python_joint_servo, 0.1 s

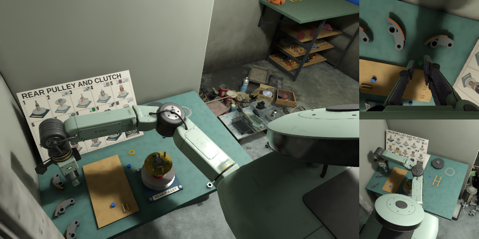R joints -11 103 -87 76 -78 96 -13, 610 458 909, 0 0 -100, 98 19 0, 21. Torso joints 611. Base. Camera 51 379 1699, 60 -37 -71, -46 -88 7
arm.servo_j([-0.193, 1.793, -1.519, 1.327, -1.365, 1.674, -0.221])
arm.gripper.move(0.021)
torso.move(0.611)
base.move(0.000, 0.000, 0.000)

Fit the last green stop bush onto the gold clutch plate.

arm.servo_j([-0.180, 1.776, -1.503, 1.344, -1.384, 1.683, -0.565])
